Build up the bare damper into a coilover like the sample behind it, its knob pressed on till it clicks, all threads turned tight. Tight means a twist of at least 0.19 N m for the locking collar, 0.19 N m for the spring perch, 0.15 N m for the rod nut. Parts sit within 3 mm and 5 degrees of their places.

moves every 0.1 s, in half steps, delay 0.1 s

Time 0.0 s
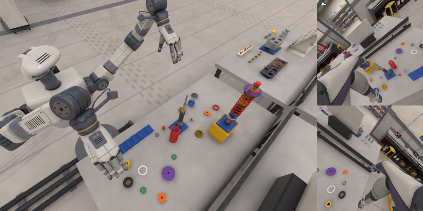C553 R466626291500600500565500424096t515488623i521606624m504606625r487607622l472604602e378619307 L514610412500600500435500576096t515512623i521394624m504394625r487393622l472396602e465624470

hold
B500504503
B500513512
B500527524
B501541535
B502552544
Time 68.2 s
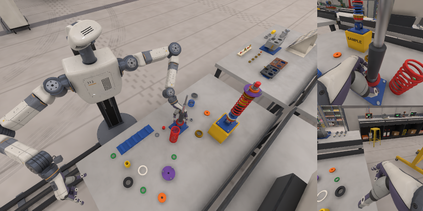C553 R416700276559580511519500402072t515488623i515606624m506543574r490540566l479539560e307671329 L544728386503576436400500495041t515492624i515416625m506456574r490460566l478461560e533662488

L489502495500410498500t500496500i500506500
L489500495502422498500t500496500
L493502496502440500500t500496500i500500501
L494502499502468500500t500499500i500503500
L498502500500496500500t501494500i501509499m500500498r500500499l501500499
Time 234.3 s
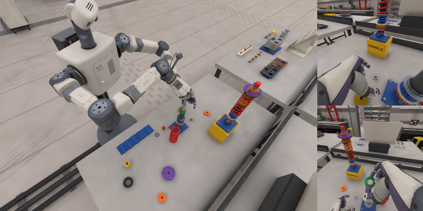C553 R545651386547582533558500419018t517523607i517568608m506544568r490541561l479541555e453621328 L561718411501582442400500499048t515496624i515410626m506456574r490460566l479461559e511667517

R500570500
R500572498
R500572500e502534498
R500570500e500530498
R500564500
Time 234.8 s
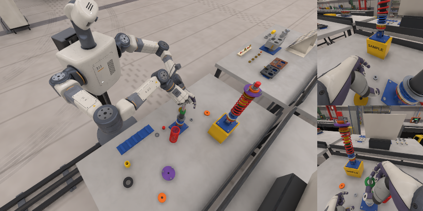C553 R545668386547582533558500419018t517523607i517568608m506544568r490541561l479541555e453630328 L561717411501582442400500499048t515496624i515410626m506456574r490460566l479461559e511667517

R500552500
R500530500
hold
hold
hold
hold
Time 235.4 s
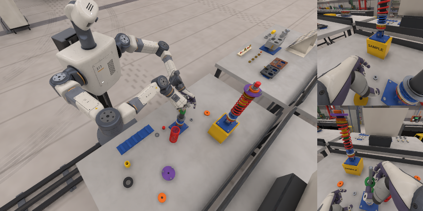C553 R545675386547582533558500419018t517523607i517568608m506544568r490541561l479541555e453635328 L561717411501582442400500499048t515496624i515410626m506456574r490460566l479461559e511667517

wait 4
R500504498
R500512498
R500522498
R500532500
R500552500e498524500
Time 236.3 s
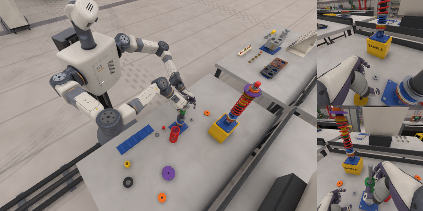C553 R545678385547582533558500419018t517523607i517568608m506544568r490541561l479541555e453636327 L561717411501582442400500499048t515496624i515410626m506456574r490460566l479461559e511667517

R500568500e501532504
R500570500e498534502
R500562500e499534504
R500540500
R500526500
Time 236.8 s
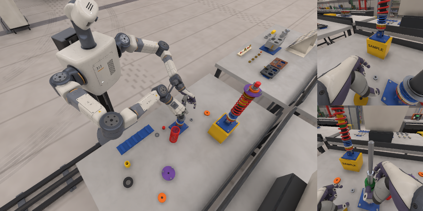C553 R545692385547582533558500419018t517523607i517568608m506544568r490541561l479541555e453643328 L561718411501582442400500499048t515496624i515410626m506456574r490460566l479461559e511667517

R500510500
hold
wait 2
Ri500497499
Rt500499503i500500505
Rt501493511i498512514m500500502r500500501
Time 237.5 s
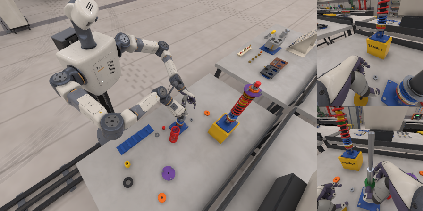C553 R545694386547582533558500419018t517523607i517569608m506544568r490541561l479541555e453645329 L561718411501582442400500499048t515496624i515410626m506456574r490460566l479461559e511667517

Rt497478517i497528517m500500504r500500502l500499501
Rt497470513i498533509m500500505r500499504l501498503
Rt499476505i500522501m500500504r500499505l500499504
Rt501487499i501509498r499500502
Rt501494498r499500502
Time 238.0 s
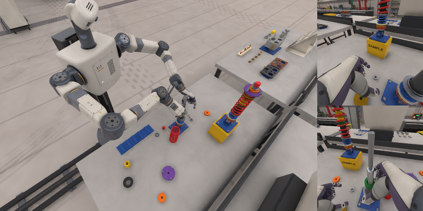C553 R545694385547582533558500419064t514494625i514603625m506543573r491540564l479539558e453645329 L561718411501582442400500499048t515496624i515410626m506456574r490460566l479461559e511667517

hold
R498500500r500500501
R484496488
R466494476
R449498462e459494452
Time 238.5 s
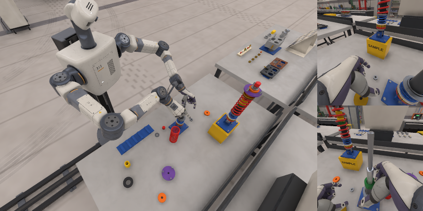C553 R544694384547582533558500419071t515488623i515606624m506543574r490540566l478539559e451645326 L561718411501582442400500499048t515496624i515410626m506456574r490460566l479461559e511667517

R439508454t500510502i500495502e452498448
R427522441t500519502i500489502e436504439
R417532432i500489501e420512433
R406540426t500512500i500488500e406516432
R400542423500502500500t500512500i500490500e399514437
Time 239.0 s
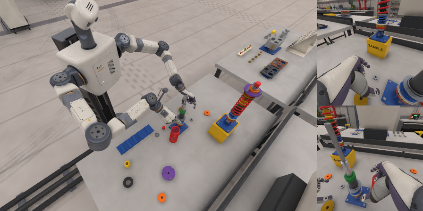C553 R529697373547582533558500418050t516504625i515595626m506543574r490540566l478539559e439645314 L561717411501582442400500499048t515496624i515410626m506456574r490460566l479461559e511667517

R397544420t500507500i500488500e388512441
R397544418t500506500i500489500e381510447
R399542420500502500500t499500500i500501500e375508454
R397544418t500509499i501495500m500500499r500500499e371504463
R399542420500504500500t500502500i500497500m500500501r500500499e371500474
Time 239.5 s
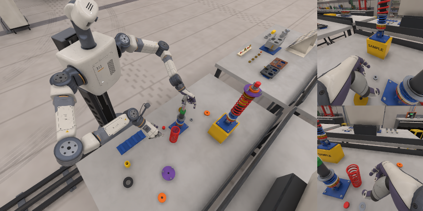C553 R502708351548582532556500417033t515515625i515582626m506543574r490540566l478539559e405649299 L561718411501582442400500499048t515496624i515410626m506456574r490460566l479461559e511667517

R397544418t500507499i500489499m500500499e367494483
R399544420500504500500t500497500i500499500m500500501r500500501e369490492
R397544418500504500500i500501500
R399544420500504502500
R399542420500504502500
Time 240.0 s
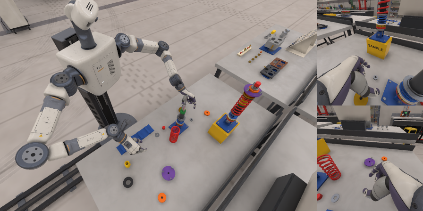C553 R479718334549582531554500416027t515518624i516576626m506543574r490540566l478539559e380647297 L561718411501582442400500499048t515496624i515410626m506456574r490460566l479461559e511667517

R400542423500504500500
R407538428500504500500
R429530443500504500500
R453520461
R478512481
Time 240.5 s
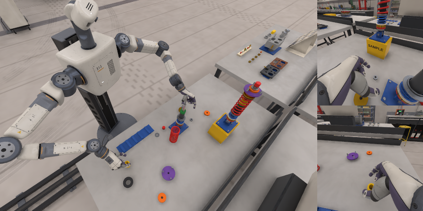C553 R457727316549582529552500414029t515516624i515577626m506543575r490540567l478539559e356642302 L561717411501582442400500499048t515496624i515410626m506456574r490460566l479461559e511667517

R492504492
hold
hold
hold
R509518506
R516534510
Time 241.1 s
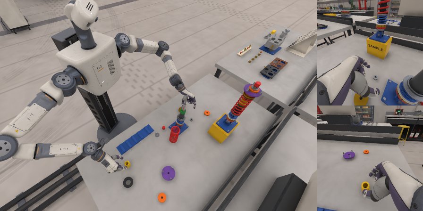C553 R454729313549582529551500414029t515516624i515577626m506543575r490540567l478539559e354642302 L561717411501582442400500499048t515496624i515410626m506456574r490460566l479461559e511667517

R516546510
R509546504e535520489
R503544503
R502536500
R500524502
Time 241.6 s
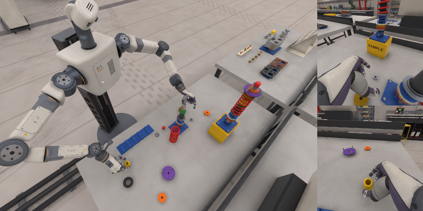C553 R456739315549582529551500414029t515516624i515577626m506543575r490540567l478539559e362647300 L561717411501582442400500499048t515496624i515410626m506456574r490460566l479461559e511667517

hold
hold
Rt500505500i500495500
hold
Rt500505500i500495500
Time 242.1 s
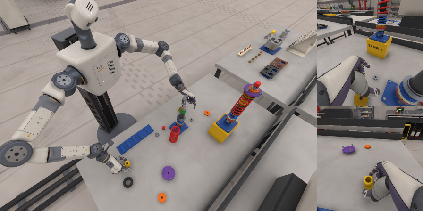C553 R456741315549582529551500414028t515517624i515576626m506543575r490540567l478539559e363648300 L561717411501582442400500499048t515496624i515410626m506456574r490460566l479461559e511667517

Rt500504500i500495500
Rt500504500i500495500
Ri500495500
Rt500504500i500495500
Rt499500500i500498500
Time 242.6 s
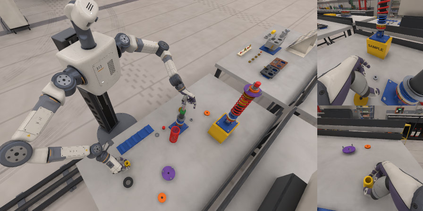C553 R456741315549582529551500414017t515524624i516568626m506543575r490540567l478539559e363648300 L561717411501582442400500499048t515496624i515410626m506456574r490460566l479461559e511667517

Rt500504499i500495498m500500499r500500499
Rt501508498i501491497m500500497r500500497l501500497
Rt501509498
Rt501509498m500500497r500500497
Rm500500497r500500497l501501498
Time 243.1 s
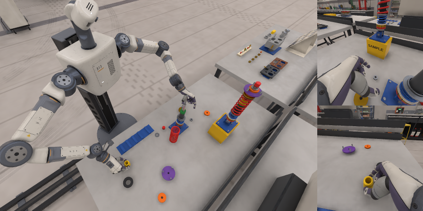C553 R456741315549582529551500414016t515524624i516566625m506544572r490540564l479539557e363648300 L561718411501582442400500499048t515496624i515410626m506456574r490460566l479461559e511667517

Rm500500497r500500497l501501498
Rm500500497r500500497l500500498
Rm500500497r500500497l500500498
R502490500
R507470506m500500497r500501497l500501498
R516450512
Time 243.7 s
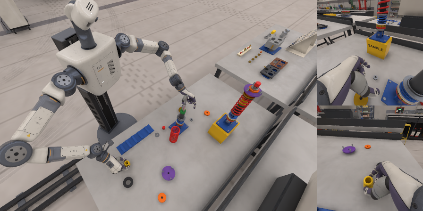C553 R456740315549582529551500414015t515525624i516566625m506544567r490540559l479540553e363648300 L561718411501582442400500499048t515496624i515410626m506456574r490460566l479461559e511667517

R528438523m500500497l500501498
R546428535500498500500
R560420546m500501498r500501499l500501499
R571410557500496500500e546488486
R577406560
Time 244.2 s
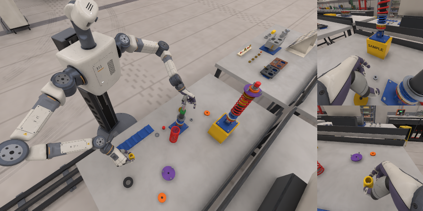C553 R466724323549582529552500414016t515525624i516566625m506544563r490541557l478542551e363645299 L561717411501582442400500499048t515496624i515410626m506456574r490460566l479461559e511667517

R580402565500496500500r499502499
R580404565
R580404563500496500500
R582402563e608474495
R580404563e611464500
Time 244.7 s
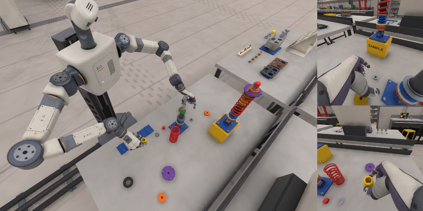C553 R485700338548582531554500416016t515525624i516566625m506545562r490543556l478542551e382642296 L561717411501582443400500499048t515496624i515410626m506456574r490460566l479461559e511667517

R582402565500498500500e613458507
R582404565500496500500e609456516 Le500498502
R580406563e605452523
R582406563e606450531
R582406563500498500500e597448536
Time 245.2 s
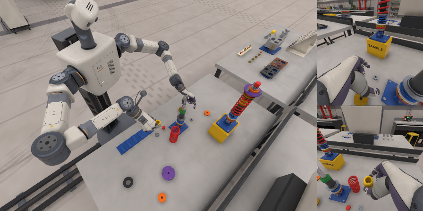C553 R505677354547582532556500417016t515525624i516566625m506545562r490543556l478542551e409632298 L561718411501582442400500499048t515496624i515410626m506456574r490460566l479461559e511667517

R582404565e594446545
R582406565500496498500e589448552
R583406568e587448560
R584410566e582452565
R585414568500498500500e578450573
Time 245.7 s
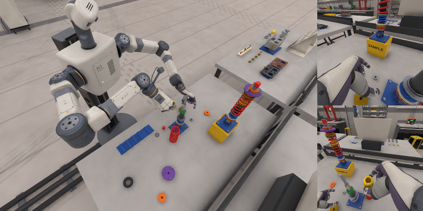C553 R525654370547582533558500418016t515525624i516566625m506545562r490543556l478542551e432619310 L561717411501582442400500499048t515496624i515410626m506456574r490460566l479461559e511667517

R585418568
R575444560
R558482545
R537524527
R516552510
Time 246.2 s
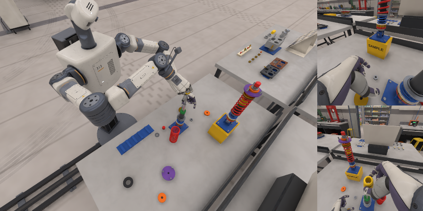C553 R543641384546582533558500419016t515525624i516566625m506545562r490543556l478542551e449611327 L561718411501582442400500499048t515496624i515410626m506456574r490460566l479461559e511667517

R504566501e505528495
R498572498e502528492
R498570500
R498570500
R500566500
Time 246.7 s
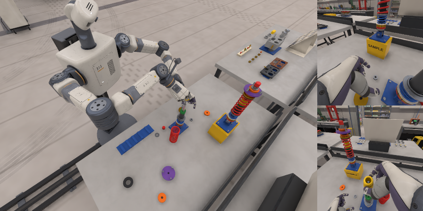C553 R544659385547582533558500419016t515525624i516566625m506545562r490543556l478542551e451619327 L561718411501582442400500499048t515496624i515410626m506456574r490460566l479461559e511667517

R500560500
R500542500
R500520500
hold
hold
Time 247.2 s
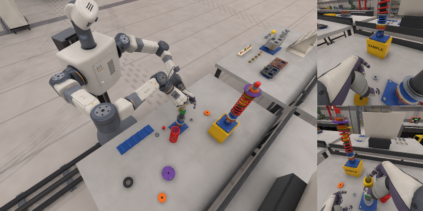C553 R544668385547582533558500419016t515525624i516566625m506545562r490543556l478542551e452625327 L561717411501582442400500499048t515496624i515410626m506456574r490460566l479461559e511667517

R500504500
R502510500e500498500
R502520500
R500526500
R498548500
R500562500
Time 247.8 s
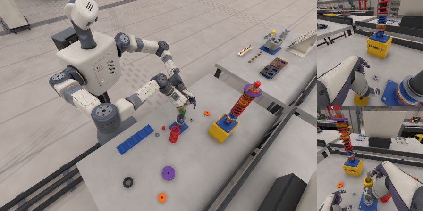C553 R544672385547582533558500419016t515525624i516566625m506545562r490543556l478542551e452626327 L561717411501582442400500499048t515496624i515410626m506456574r490460566l479461559e511666517

R500568500e505536503
R500558500e505526505
R500540500
R500526500
hold
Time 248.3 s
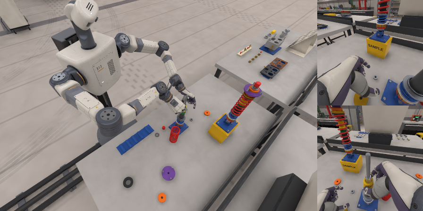C553 R544685385547582533558500419016t515525624i516566625m506545562r490543556l478542551e453633327 L561718411501582442400500499048t515496624i515410626m506456574r490460566l479461559e511667517

hold
hold
Rt500506499i500494499
Rt500502500i500498500
Rt500499500i500501500
